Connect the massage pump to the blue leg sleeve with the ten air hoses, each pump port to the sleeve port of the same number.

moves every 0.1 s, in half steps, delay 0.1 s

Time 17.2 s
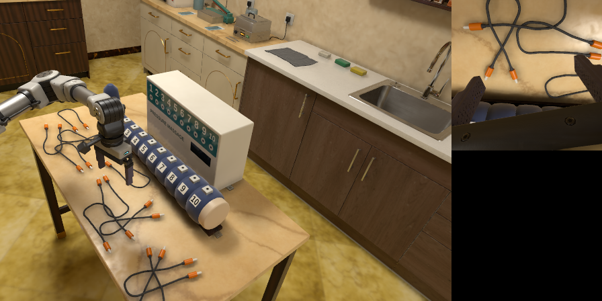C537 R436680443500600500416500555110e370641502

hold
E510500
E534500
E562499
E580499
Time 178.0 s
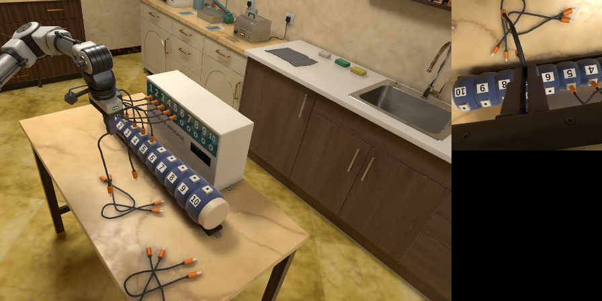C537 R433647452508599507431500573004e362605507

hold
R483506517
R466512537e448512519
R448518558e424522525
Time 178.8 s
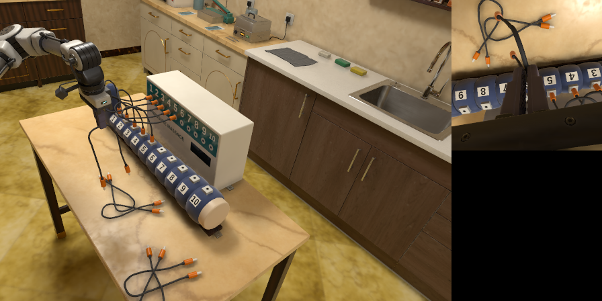C537 R418652469508599507431500573004e337613514

R432524574e387502491
R432524571
R435526571
R436532569
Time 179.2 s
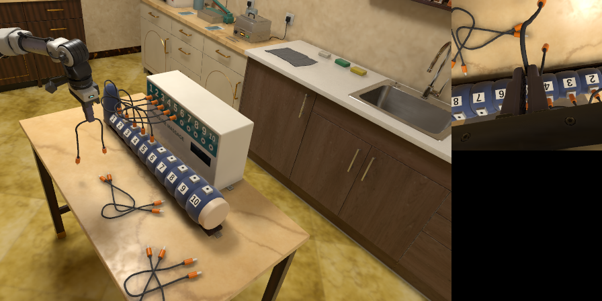C537 R406657482508599507431501573004e320615513

R439540566
R447552557e427544481
R454564548e439542480
R463574537e450544482
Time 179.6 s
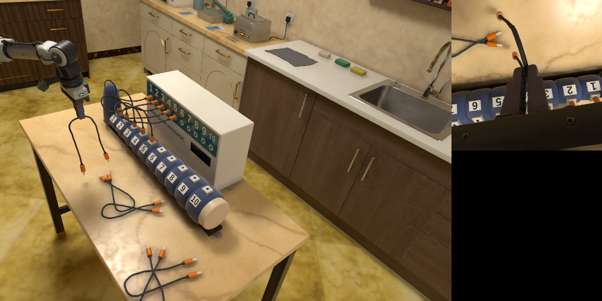C537 R394665496508599507431500573004e302625509

R470580532e459550484
R474580528e466546484
R472580526
R471574528500502500500
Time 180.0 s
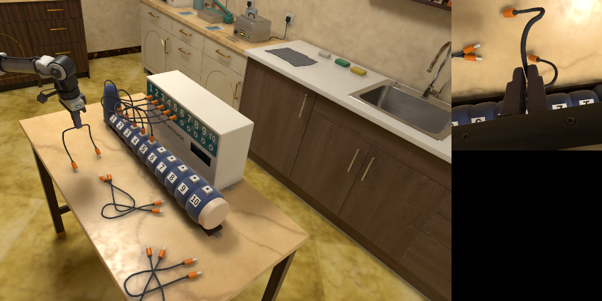C537 R387681504508599507431500572004e293635506

R467570533
R465566536
R463562537
R465558538e472536474
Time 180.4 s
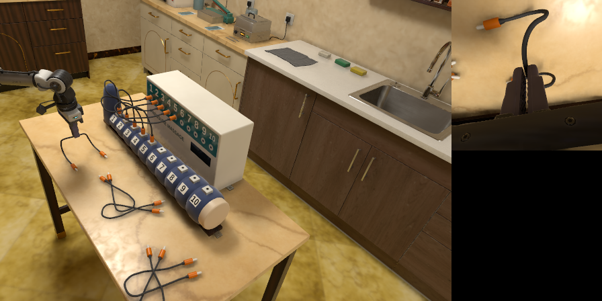C537 R380698511508599507432500573004e284646499

R462556539e474538472
R461556540e475530474
R462554539
R473552529
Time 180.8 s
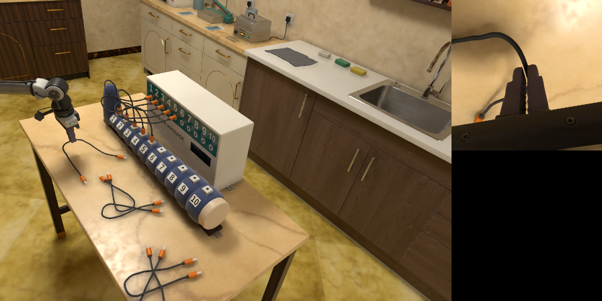C537 R372710520508599507432500573004e279653494

R482550519
R489542509
R497530503
R500516500
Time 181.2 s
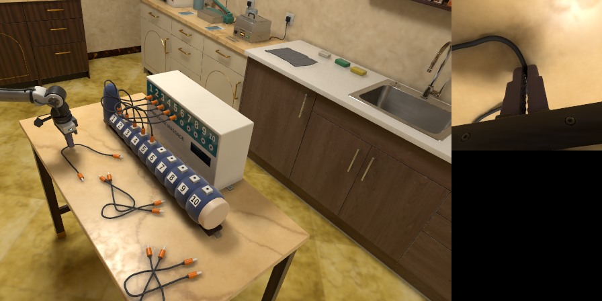C537 R368719523508599507432500573004e278656492

hold
hold
hold
R500498500500500500525
hold
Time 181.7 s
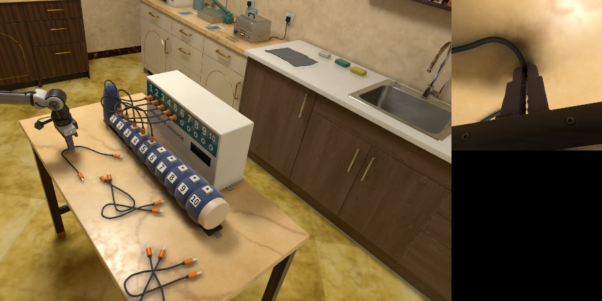C537 R368721523508599507432500573004e278657492

R500500500
hold
hold
hold
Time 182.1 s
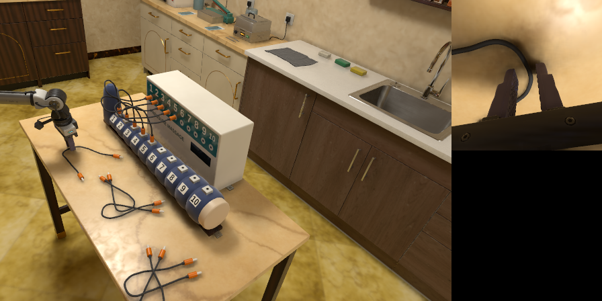C537 R368721523508599507432500573029e278657492

hold
hold
R500484500
R500458497
R512430495498512496500e501468508
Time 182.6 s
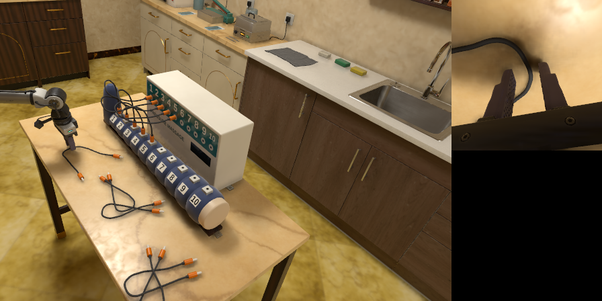C537 R368719523508599507432500573029e278657492

R538412493498528487500e508464515
R567412491498544477500
R590426490500556472500
R606450490501564467500
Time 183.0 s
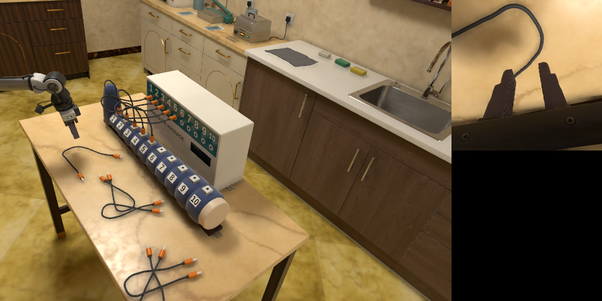C537 R381700521523597503456508589029e281651495

R612478488507566464500
R612510485511564462500e544554516
R608540484514562462500e542568506
R584562487514550468500e534572494
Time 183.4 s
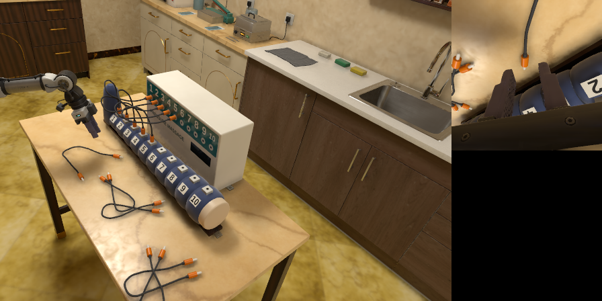C537 R401698519543590494497508600029e288658499

R549574492511532478500e514564483
R517562496507516488500
R503532500
R500508500
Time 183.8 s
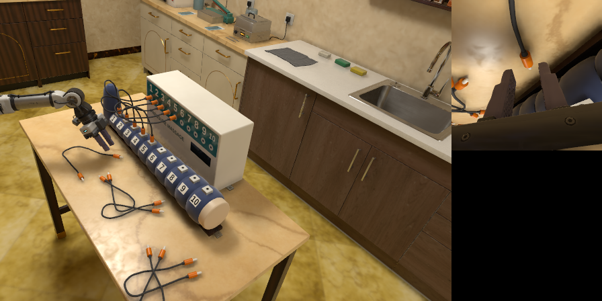C537 R410711517554584490519500598029e292670497

hold
hold
R513518498497496495500
R525532492496494489500
R528536492498496490500
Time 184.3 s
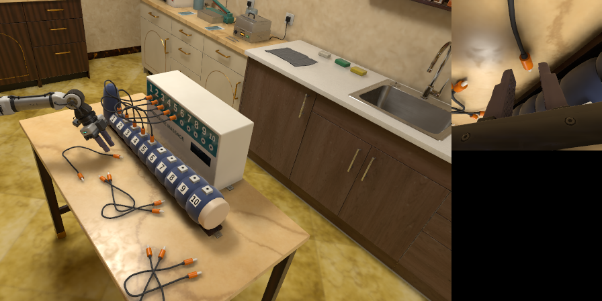C537 R411712517555583490518500598029e293672496

R522530495
R518526497
R515522497
R510512498
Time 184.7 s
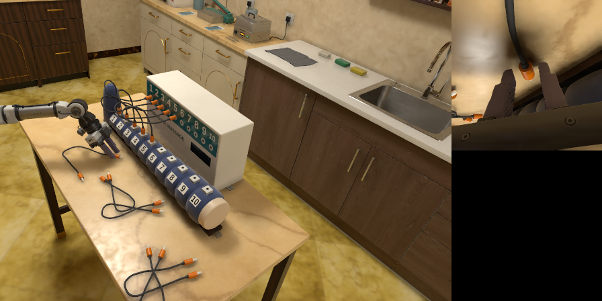C537 R416719516559580490516500599029e295678495

hold
hold
R503504500498500499470
hold
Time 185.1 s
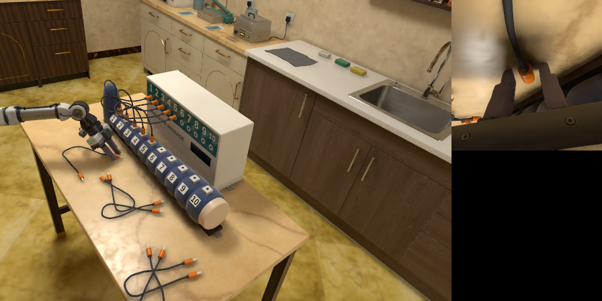C537 R417720516559580491516500599029e296679495

hold
hold
hold
hold
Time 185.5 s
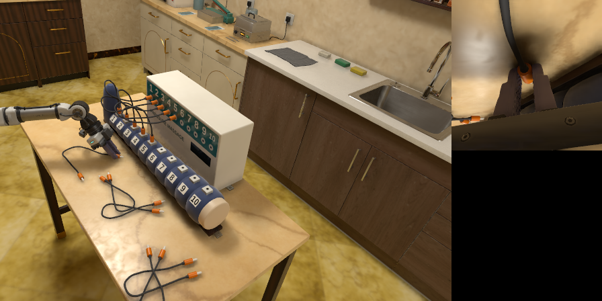C537 R417720517559580491516500599014e296679495

hold
hold
R493486489500500503500
R486466483503502503500
R477440478509502505500e475462508
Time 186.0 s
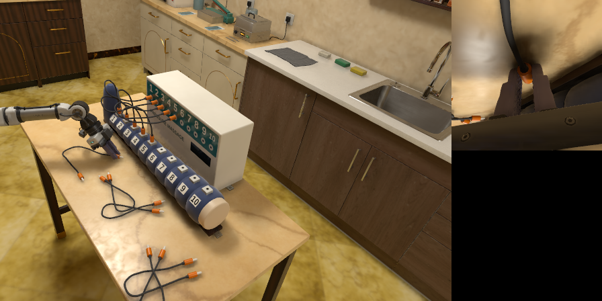C537 R416719515558581491516500599014e295678495

R473424467516506509500e477446515
R475412455530510517500e490424531
R481408445542516525500e513404547
R489406441551520533500
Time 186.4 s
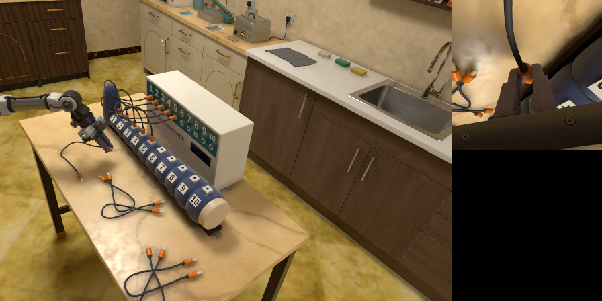C537 R412705509553585499520489597014e292668498

R496406442552522538500
R502408444549522541500
R506410443548524546500e644350553
R507418436546524551500e672352532
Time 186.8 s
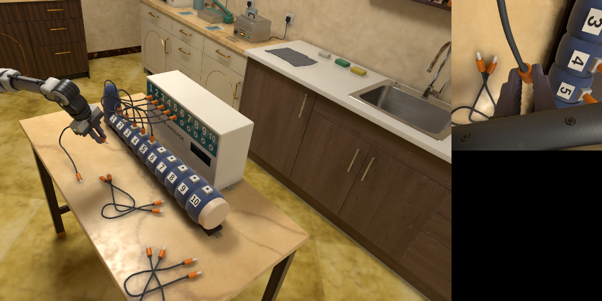C537 R410683494529592528544461581014e314634514

R511428428543524557500e694362506
R525448427539524562500e711372474
R545468431537522565500e720378437
R569492440532518564500e717420413
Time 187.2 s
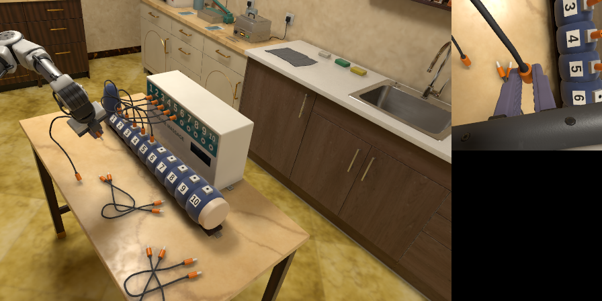C537 R414671480499584554573464558014e357607509

R587510453528516563500e699456398
R597522478520514556500e661488403
R600526503514510546500e622500412
R589528531508506531500e577514442
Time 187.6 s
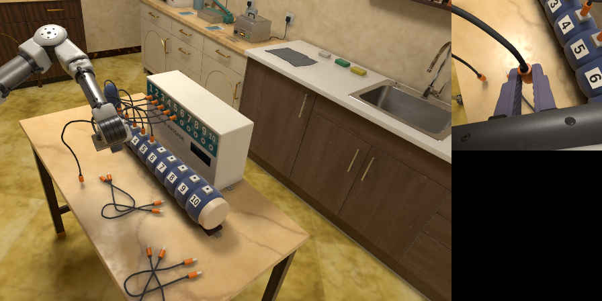C537 R429672472474568569588487546014e386601494

R578526550504504517500e544520469
R568526562502502507500
R562524566502502504500
R552520559500502503500
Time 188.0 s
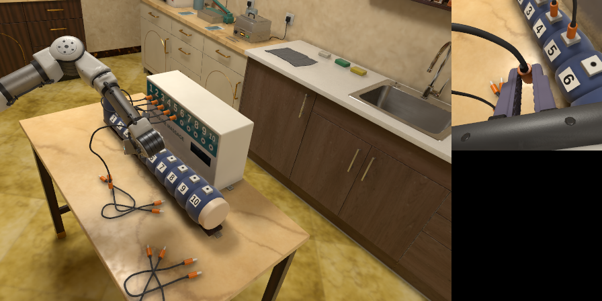C537 R446677481465560572590499544014e398605485

R539516546
R522510527500502500500
hold
R502502501500502500500
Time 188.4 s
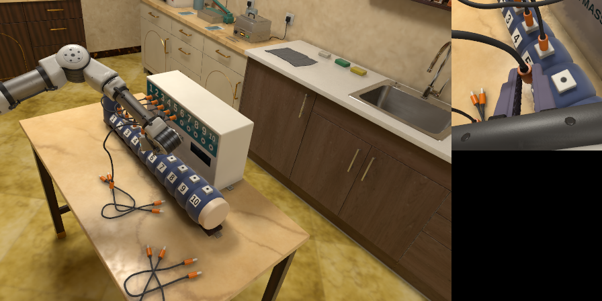C537 R455680490465559573590500543014e401610485

hold
hold
R519502508e512504489
R540504518502500501500e522512480
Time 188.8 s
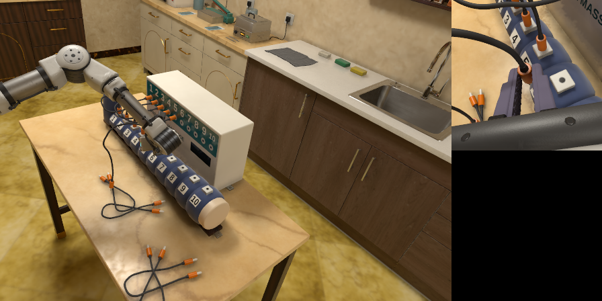C537 R455680490465559573590500543014e402611484

R550508521e528520476
R544510519
R527512512
R512516505
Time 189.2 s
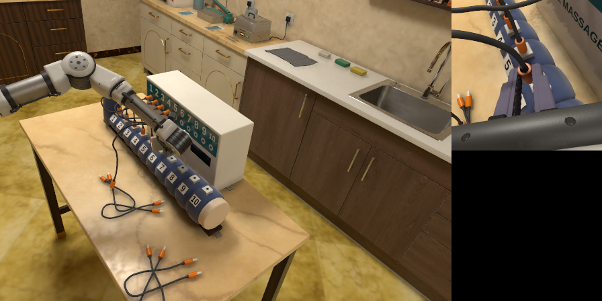C537 R465682494465558573590501543014e406615480

R504518501503500500500
R502518501
R500518500500500500500
R500520500
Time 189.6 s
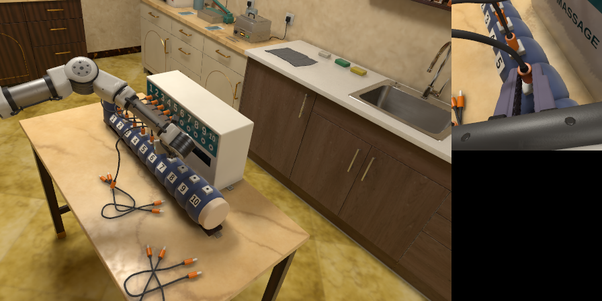C537 R465685495464557574590500543014e408617479

R500526500496502499500
R501526498
R501526498
R501532498494500498500
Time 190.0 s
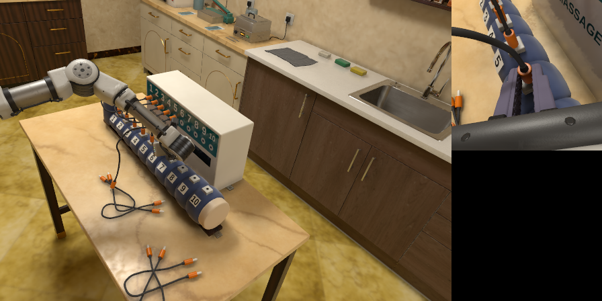C537 R465687495464557574590500543014e408619480

R501540498
R501544498491502498500
R501538498
R501536498
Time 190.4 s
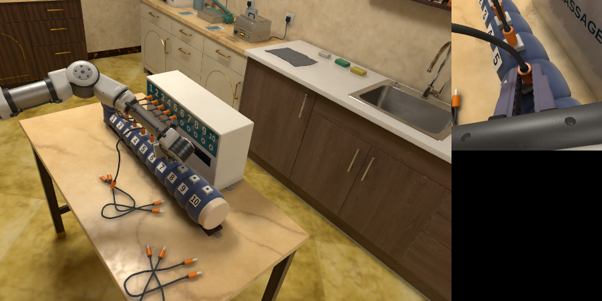C537 R465689495465557574590499543014e408620480

R501528498493502499500e497500503
R501518498494502500500
R503510497
R503504497497500500500
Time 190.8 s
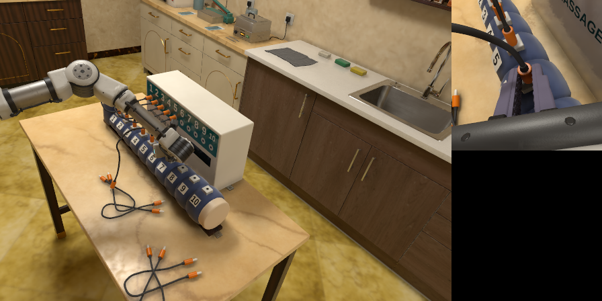C537 R465689495465557574590499543014e408619479

R503502497497500500500
hold
hold
R503498497
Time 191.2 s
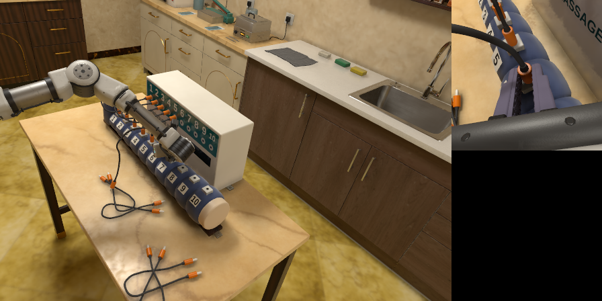C537 R465689495464557574590500543014e408619479

R503496497498500499515
hold
hold
hold
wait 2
